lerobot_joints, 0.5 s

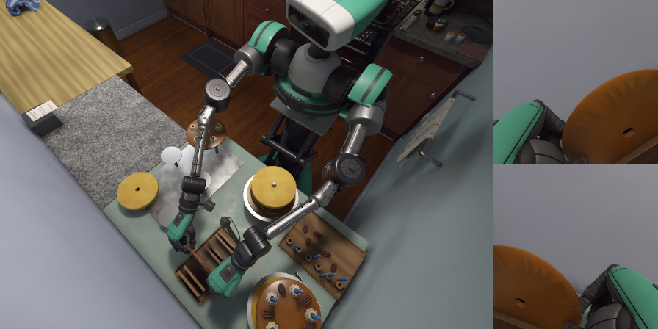R joints 90 4 -107 37 76 -23 64, 762 18 88, 23 46 -86, 97 -12 20, 0, tips 15 37 124, 16 55 126, 6 43 74, -10 40 65, -21 39 59. L joints 84 17 -74 38 62 -41 19, 777 156 103, 20 -6 -98, -97 12 -20, 0, tips 15 -39 124, 17 -55 126, 6 -43 70, -10 -40 63, -21 -39 56. Torso joints 276. Base. Camera 755 240 887, -40 -29 -87, -61 79 1
{"right_j1.pos": 90.1, "right_j2.pos": 4.3, "right_j3.pos": -106.5, "right_j4.pos": 36.6, "right_j5.pos": 76.3, "right_j6.pos": -22.5, "right_j7.pos": 64.0, "right_grip.pos": 0, "right_thumb_x.pos": 15.0, "right_thumb_y.pos": 37.3, "right_thumb_z.pos": 124.3, "right_index_x.pos": 16.1, "right_index_y.pos": 55.3, "right_index_z.pos": 125.7, "right_middle_x.pos": 6.3, "right_middle_y.pos": 43.3, "right_middle_z.pos": 73.7, "right_ring_x.pos": -9.8, "right_ring_y.pos": 40.2, "right_ring_z.pos": 65.5, "right_little_x.pos": -21.3, "right_little_y.pos": 39.1, "right_little_z.pos": 59.3, "left_j1.pos": 83.8, "left_j2.pos": 16.8, "left_j3.pos": -74.3, "left_j4.pos": 37.8, "left_j5.pos": 61.7, "left_j6.pos": -41.0, "left_j7.pos": 18.5, "left_grip.pos": 0, "left_thumb_x.pos": 15.2, "left_thumb_y.pos": -39.2, "left_thumb_z.pos": 124.1, "left_index_x.pos": 16.6, "left_index_y.pos": -55.4, "left_index_z.pos": 125.7, "left_middle_x.pos": 6.3, "left_middle_y.pos": -43.2, "left_middle_z.pos": 70.2, "left_ring_x.pos": -9.5, "left_ring_y.pos": -40.3, "left_ring_z.pos": 62.6, "left_little_x.pos": -20.7, "left_little_y.pos": -39.3, "left_little_z.pos": 56.3, "t1.pos": 276.3, "forward.pos": 0.0, "left.pos": 0.0, "turn_left.pos": 0.0}

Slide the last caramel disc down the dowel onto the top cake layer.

{"right_j1.pos": 94.9, "right_j2.pos": 7.1, "right_j3.pos": -106.0, "right_j4.pos": 42.9, "right_j5.pos": 72.4, "right_j6.pos": -26.0, "right_j7.pos": 69.4, "right_grip.pos": 0, "right_thumb_x.pos": 16.1, "right_thumb_y.pos": 49.0, "right_thumb_z.pos": 120.1, "right_index_x.pos": 18.1, "right_index_y.pos": 44.5, "right_index_z.pos": 121.9, "right_middle_x.pos": 6.3, "right_middle_y.pos": 43.4, "right_middle_z.pos": 68.5, "right_ring_x.pos": -9.8, "right_ring_y.pos": 40.1, "right_ring_z.pos": 59.8, "right_little_x.pos": -20.3, "right_little_y.pos": 39.2, "right_little_z.pos": 54.1, "left_j1.pos": 86.4, "left_j2.pos": 18.4, "left_j3.pos": -71.5, "left_j4.pos": 39.8, "left_j5.pos": 64.0, "left_j6.pos": -44.1, "left_j7.pos": 15.0, "left_grip.pos": 0, "left_thumb_x.pos": 16.2, "left_thumb_y.pos": -50.0, "left_thumb_z.pos": 120.1, "left_index_x.pos": 18.6, "left_index_y.pos": -43.2, "left_index_z.pos": 120.7, "left_middle_x.pos": 6.3, "left_middle_y.pos": -43.3, "left_middle_z.pos": 64.8, "left_ring_x.pos": -9.5, "left_ring_y.pos": -40.2, "left_ring_z.pos": 58.4, "left_little_x.pos": -20.9, "left_little_y.pos": -39.9, "left_little_z.pos": 53.4, "t1.pos": 276.4, "forward.pos": -0.2, "left.pos": -0.1, "turn_left.pos": 0.0}
